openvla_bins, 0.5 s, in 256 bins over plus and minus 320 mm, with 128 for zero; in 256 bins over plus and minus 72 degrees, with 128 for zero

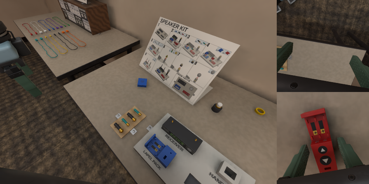R 713 235 403, 0 67 74, -54 -63 56, 56. L -319 -33 351, 0 67 74, -66 -56 50, 110. Base. Camera 481, 0 -66 -75

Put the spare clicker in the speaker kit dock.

128 128 128 128 128 128 28 128 128 128 128 128 128 255 128 128 128
